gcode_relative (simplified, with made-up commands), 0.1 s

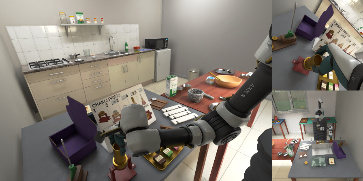R 396 -415 167, 1 1 -100, 30 -95 0, 39, tips 15 19 124, 24 73 125, 7 73 125, -10 43 56, -22 41 51. Base. Camera 431 -17 594, -26 -87 -41, -95 31 -5

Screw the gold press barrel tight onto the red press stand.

G91 G1 X0.0 Y0.0 Z0.0 A0.0 B-0.1 C-8.3 S23.8
